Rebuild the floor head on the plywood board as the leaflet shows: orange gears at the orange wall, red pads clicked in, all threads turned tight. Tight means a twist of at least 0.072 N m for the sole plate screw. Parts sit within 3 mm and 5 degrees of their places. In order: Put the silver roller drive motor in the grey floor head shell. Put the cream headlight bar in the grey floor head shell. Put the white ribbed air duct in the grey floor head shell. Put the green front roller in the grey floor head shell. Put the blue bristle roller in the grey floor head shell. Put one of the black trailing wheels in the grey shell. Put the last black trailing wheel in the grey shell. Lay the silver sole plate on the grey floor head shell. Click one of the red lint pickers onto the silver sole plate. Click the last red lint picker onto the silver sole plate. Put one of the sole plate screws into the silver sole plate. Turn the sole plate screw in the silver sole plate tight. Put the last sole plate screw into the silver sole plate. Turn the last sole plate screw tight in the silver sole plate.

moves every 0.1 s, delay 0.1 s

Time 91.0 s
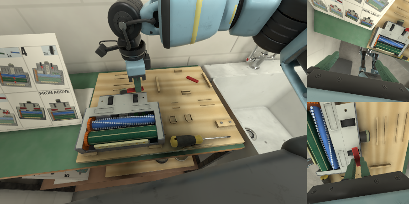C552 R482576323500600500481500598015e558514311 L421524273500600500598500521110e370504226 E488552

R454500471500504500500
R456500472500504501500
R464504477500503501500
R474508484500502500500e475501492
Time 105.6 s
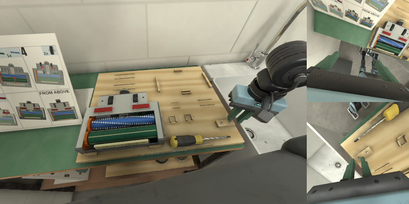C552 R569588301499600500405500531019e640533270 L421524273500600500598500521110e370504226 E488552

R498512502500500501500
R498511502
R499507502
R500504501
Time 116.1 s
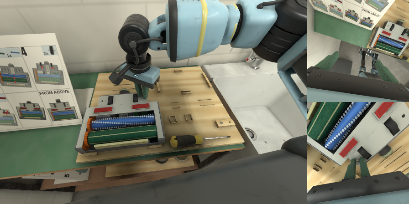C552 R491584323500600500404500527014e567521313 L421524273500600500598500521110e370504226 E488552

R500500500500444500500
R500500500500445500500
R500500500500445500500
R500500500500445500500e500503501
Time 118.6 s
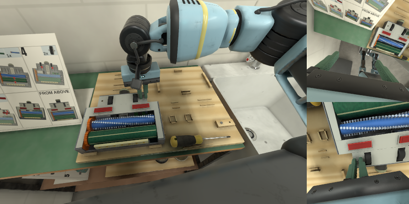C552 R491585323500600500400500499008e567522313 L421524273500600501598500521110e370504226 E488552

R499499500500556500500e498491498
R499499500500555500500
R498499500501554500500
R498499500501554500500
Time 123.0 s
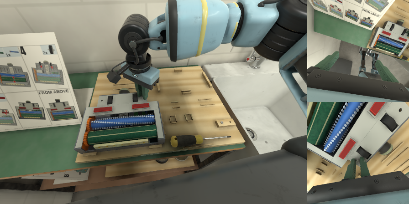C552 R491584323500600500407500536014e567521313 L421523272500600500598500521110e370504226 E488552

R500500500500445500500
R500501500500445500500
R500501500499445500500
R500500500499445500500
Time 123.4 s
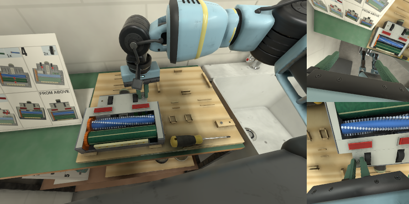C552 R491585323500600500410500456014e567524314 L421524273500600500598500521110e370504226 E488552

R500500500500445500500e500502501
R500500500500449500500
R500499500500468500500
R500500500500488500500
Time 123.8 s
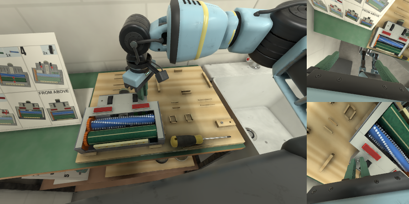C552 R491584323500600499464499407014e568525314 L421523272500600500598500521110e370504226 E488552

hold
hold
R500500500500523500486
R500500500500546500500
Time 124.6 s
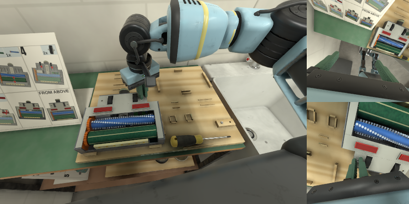C552 R491585323500600500408500460008e567523313 L421524273500600501598500521110e370504226 E488552

R500500500500555500500e499491498
R499500500500555500500
R499500500500555500500
R499500500500555500500
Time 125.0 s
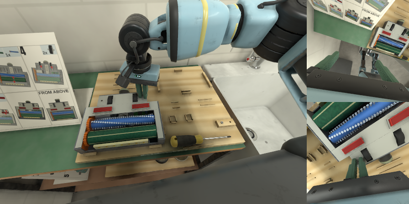C552 R491584323500600500408501540008e567519313 L421523272500600500598500521110e370503226 E488552

R499500500501554500500
R499500500501554500500e498491498
R498500500500555500500
R498500500500555501500
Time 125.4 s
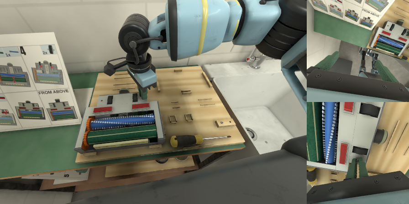C552 R491584323501600500465501594008e566517312 L421524273500600501598500521110e370504226 E488552

R498499501501555501500
R498499501501555500500e497489497
R498499501501555500500
R498499501501555500500
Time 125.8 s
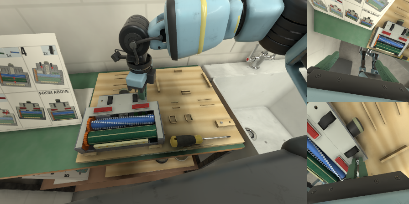C552 R491585323501600499545500589008e565514311 L421524273500600500598500521110e370504226 E488552

R498499501501555501500e497488496
R498499501501555500500
R498499501501555500500
R498499501501554500500
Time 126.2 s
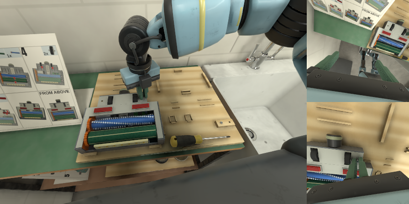C552 R491585323501600499596499528008e564509310 L421524273500600500598500521110e370504226 E488552

R498499501501555500500
R498499501501555500500e495486494
R498499501501555500500
R498499501501555500500
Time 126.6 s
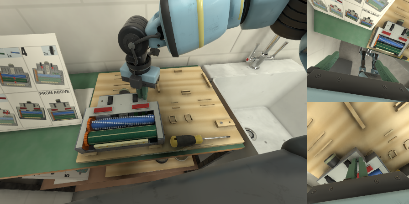C552 R491585323501600500586499449008e562504307 L421524273500600500598500521110e370504226 E488552

R498499501500555500500
R498499500500551501500e493485492
R499499500501532501500
R499499500501508500510
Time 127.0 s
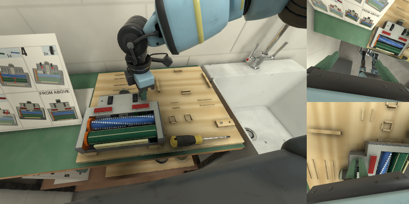C552 R491585323500600499527499404008e559499305 L421524273500600500598500521110e370504226 E488552

R499499500500479500506
R500500500500457500500
R501501501500447500500
R500500501500445500500
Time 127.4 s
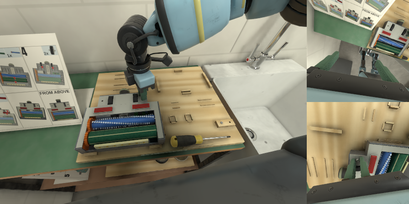C552 R491584323500600500561500421014e562503307 L421524273500600500598500521110e370504226 E488552

R500500500500444500500
R500500500500445500500
R500500500500445500500
R500500500500445500500e502510504
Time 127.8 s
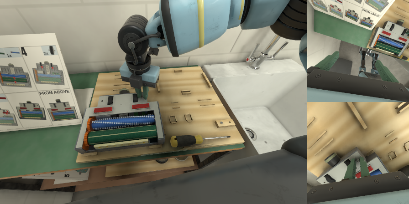C552 R491584323500600500600500491014e564509309 L421524273500600500598500521110e370504226 E488552

R500500500500445500500
R500500500500445500500
R501501500499445500500e503509503
R501500501500445500500
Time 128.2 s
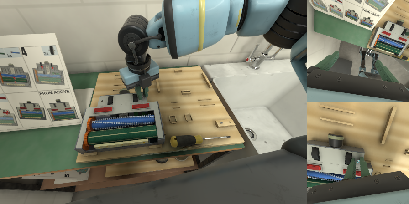C552 R491585323500600500575500566014e565513311 L421524273500600500598500521110e370504226 E488552

R500500500500444500500
R500500499500445500500
R500500500499445500500e503508502
R500500501499445500500
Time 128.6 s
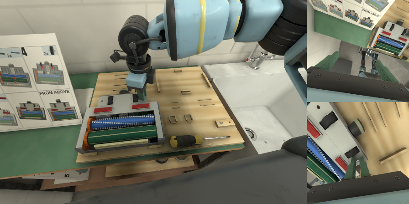C552 R491584323500600500502500600014e566517312 L421524273500600500598500521110e370504226 E488552

R500500501500445500500
R500500500500445500500e503505501
R500500500500445500500
R500500500500446500500
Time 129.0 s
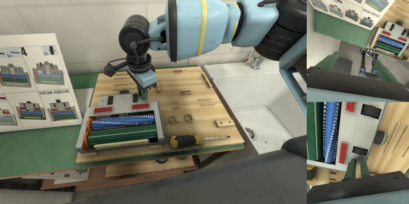C552 R491584323500600500429500570014e567520313 L421524273500600500598500521110e370504226 E488552

R500501500499445500500
R500500500499445500500e500505501
R500500500500445500500
R500500500500445500500
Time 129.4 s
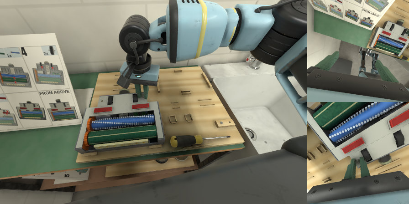C552 R491584323500600500400500496014e567522313 L421524273500600500598500521110e370504226 E488552

R500501500500445500500
R500500500500445500500e501503501
R500500500500445500500
R500500500500449500500
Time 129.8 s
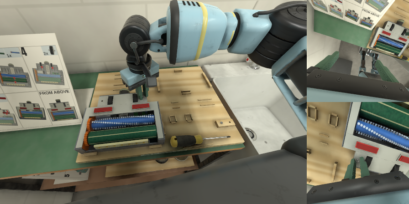C552 R491584323500600500434500425014e567524314 L421524273500600500598500521110e370504226 E488552

R500500500500468500500
R500500500500488500500
hold
hold
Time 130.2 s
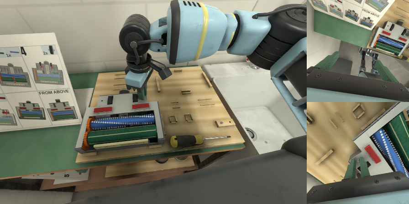C552 R491584323500600500469500405014e568526314 L421524273500600500598500521110e370504226 E488552

R500500500500523500486
R500500500500546500500e500493499
R500500501500555500500
R500500501500555500500
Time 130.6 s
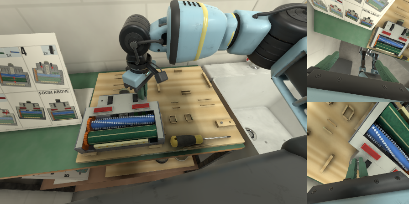C552 R491584323500600500432500427008e567524314 L421524273500600500598500521110e370504226 E488552

R500500500500555500500
R500500500500555500500e498494499
R500500500500555500500
R499500500500555500500
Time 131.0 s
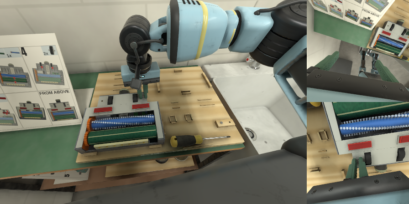C552 R491585323500600499400500500008e567522313 L421524273500600500598500521110e370504226 E488552

R499500500500554500500e499491498
R499500500500555500500
R499500500501555500500
R499500500501555499500
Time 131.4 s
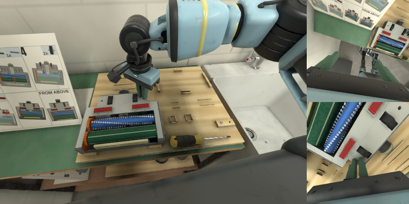C552 R491584323500600499431500573008e567519313 L421524273500600500598500521110e370504226 E488552

R499500500500555500500
R498500500500555501500e499492498
R498499501500555501500
R498499501500555500500
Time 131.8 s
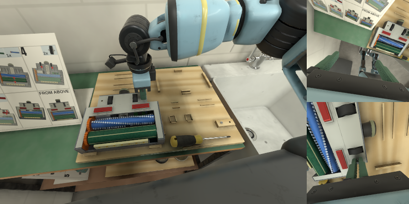C552 R491585323500600499506501600008e566516312 L421524273500600500598500521110e370504226 E488552

R498499501501555500500e497490497
R498499501501555500500
R498499501501555500500e497488496
R498499501501555500500
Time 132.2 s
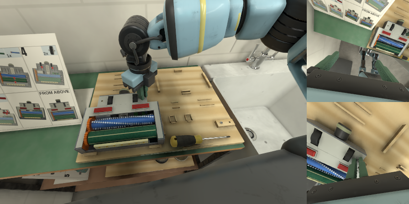C552 R491585323500600499577500564008e565512311 L421524273500600500598500521110e370504226 E488552

R498499501501555500500
R498499501501555500500e496487495
R498499501501555500500
R498499501501555500500
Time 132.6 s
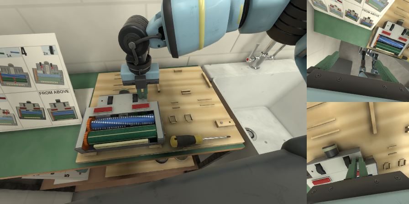C552 R491584323500600499599499488008e563507309 L421524273500600500598500521110e370504226 E488552

R498499501501555500500
R498499501501555500500e494485493
R498499501500555500500
R499499500500551500500
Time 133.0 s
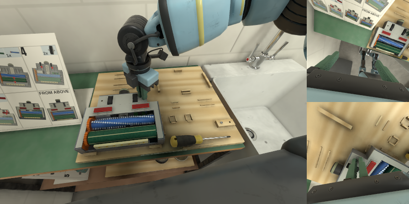C552 R491585323501600500559499419008e561502306 L421524273500600500598500521110e370504226 E488552

R499499500501532500500
R499499500501508501510
R499499500500479501506
R499499500500457500500
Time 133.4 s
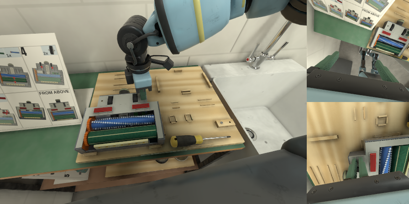C552 R491584323500600500529500404016e561501306 L421524273500600500598500521110e370504226 E488552

R500500501500447500500
R500501501500445500500e505510505
R500501500500445500500
R500500500500446500500
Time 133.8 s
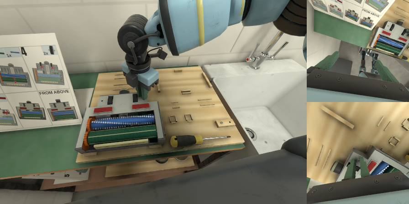C552 R491585323500600500588500453014e563506308 L421524273500600500598500521110e370504226 E488552

R501500500500446500500
R501500500500445500500
R500500500500445500500
R500500500500445500500e503509503
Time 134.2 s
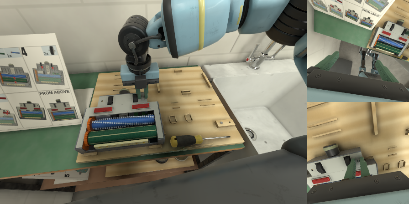C552 R491585323500600500595500531014e565512310 L421524273500600500598500521110e370504226 E488552

R500500500500445500500
R500500500500445500500
R500501500499445500500e502507502
R500500500499445500500
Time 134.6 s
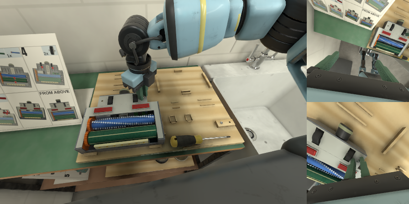C552 R491584323500600500542500591014e566515312 L421524273500600500598500521110e370504226 E488552

R500500500500445500500
R500500500500445500500
R500500500500444500500
R501500500500445500500e503505501
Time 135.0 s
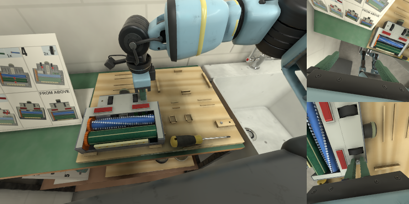C552 R491585323500600500462500593014e567519313 L421524273500600500598500521110e370504226 E488552

R500500501500446500500
R500500500499445500500
R500501500499445500500
R500500500500445500500e501505501
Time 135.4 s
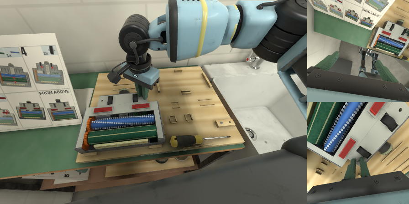C552 R491584323500600499407500536014e567522313 L421524273500600500598500521110e370504226 E488552

R500500500500445500500
R500500500500445500500
R500501500500445500500e501504501
R500500500500449500500
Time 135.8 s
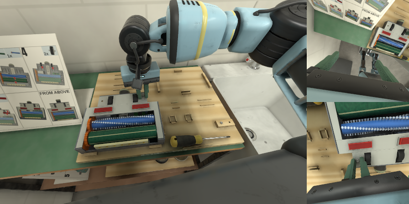C552 R491585323500600500410500456014e567524314 L421524273500600500598500521110e370504226 E488552

R500499500500468500500
R500500500500488500500
hold
hold
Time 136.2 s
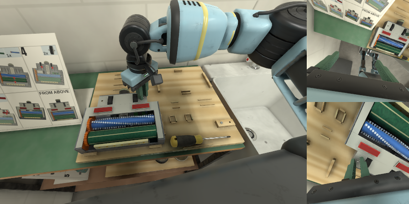C552 R491584323500600500434500425014e567525314 L421524273500600500598500521110e370504226 E488552

R500500500500523500486
R500500500500545500500
R500500500500555500500e499494500
R500500500500555500500
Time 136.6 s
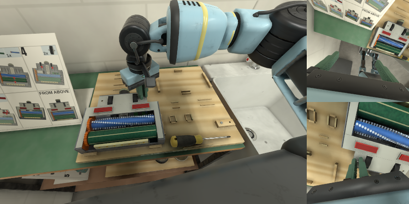C552 R491584323500600500409500460007e567524313 L421524273500600500598500521110e370504226 E488552

R500500500500555500500
R500500500500555500500e499491498
R499500500500555500500
R499500500500555500500
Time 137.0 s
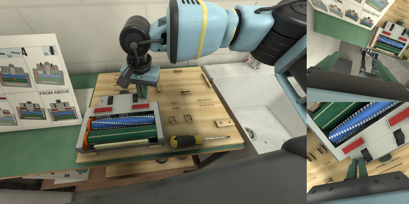C552 R491584323500600500408500539007e567520313 L421524272500600500598500521110e370504226 E488552

R499500500500555500500
R499500500501555500500
R499500500501555500500e499491498
R498500500500555500500
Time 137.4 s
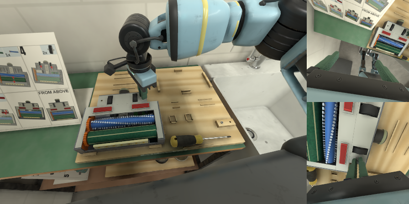C552 R491584323500600500466500594007e567517312 L421523272500600500598500521110e370503226 E488552

R498500501500555500500
R498500501501555500500e499490497
R498500501501555500500
R498500501501555500500
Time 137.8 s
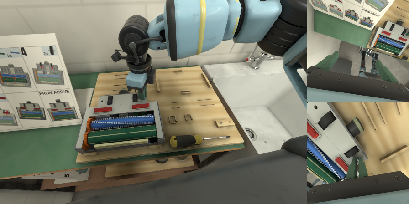C552 R491585323501600499545500589007e565514311 L421524273500600500598500521110e370504226 E488552

R498500501501555501500
R498500501501555501500e497488496
R498500501501555500500
R498500501501553500500
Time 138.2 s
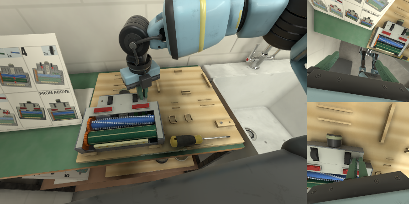C552 R491585323500600499596500529007e564510310 L421524273500600500598500521110e370504226 E488552

R500500500500486500500
hold
hold
hold
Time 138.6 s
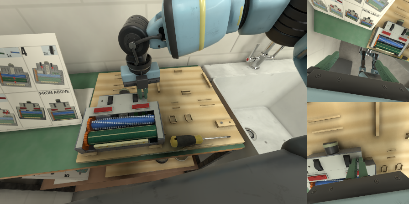C552 R491584323501600500596500530007e565511310 L421524273500600500598500521110e370504226 E488552

hold
R499500500500511500500
R499500500500523500500e498492497
R499500500500528500500
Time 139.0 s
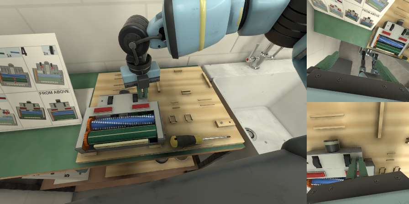C552 R491584323501600500598499520008e564509310 L421524273500600500598500521110e370504226 E488552

R500500500500527500500
R500500499500521500500
R499500500500513500500
R499500500500510500500
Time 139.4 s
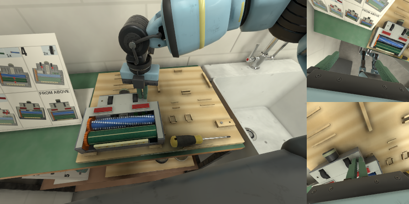C552 R491584323500600499599500485007e564508309 L421524273500600500598500521110e370504226 E488552

R499500500500509500500
R500500500500509500500
R500500500500510500500
R500500500500517500500
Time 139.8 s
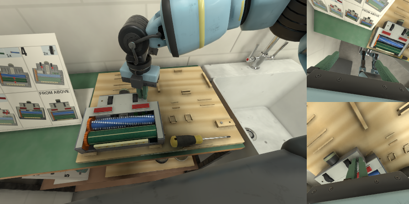C552 R491584323500600499596500472007e564507309 L421524273500600500598500521110e370504226 E488552

R499500500500522500500
R500500500500516500500
hold
R500500500
